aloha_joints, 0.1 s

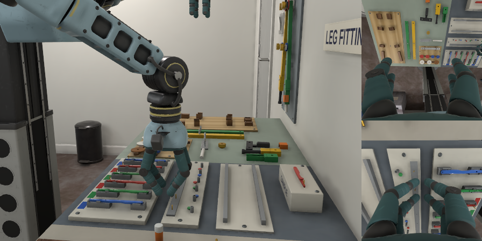R joints 75 67 -111 104 74 -58 -137, 401 -327 36, -1 0 -100, -100 1 1, 8, tips 19 -12 131, 19 12 131, -19 12 131, -19 -12 131. L joints 115 39 -92 102 -68 99 -25, 435 125 400, 0 0 -100, 0 -100 0, 112, tips 19 66 131, 19 -66 131, -19 -66 131, -19 66 131. Torso joints 792. Base. Camera 515 -957 316, -13 97 -23, 99 13 -1
[2.000, 0.676, -1.608, 1.788, -1.194, 1.722, -0.436, 1.00, 0.019, 0.066, 0.131, 0.019, -0.066, 0.131, -0.019, -0.066, 0.131, -0.019, 0.066, 0.131, 1.310, 1.168, -1.941, 1.807, 1.299, -1.015, -2.399, 0.07, 0.019, -0.012, 0.131, 0.019, 0.012, 0.131, -0.019, 0.012, 0.131, -0.019, -0.012, 0.131, 0.792, 0.000, 0.000, 0.000]

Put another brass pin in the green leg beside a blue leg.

[2.000, 0.677, -1.608, 1.791, -1.193, 1.722, -0.435, 1.00, 0.019, 0.066, 0.131, 0.019, -0.066, 0.131, -0.019, -0.066, 0.131, -0.019, 0.066, 0.131, 1.278, 1.110, -1.936, 1.706, 1.315, -0.975, -2.434, 0.07, 0.019, -0.011, 0.132, 0.019, 0.012, 0.132, -0.019, 0.011, 0.131, -0.019, -0.013, 0.132, 0.792, 0.000, 0.000, 0.000]
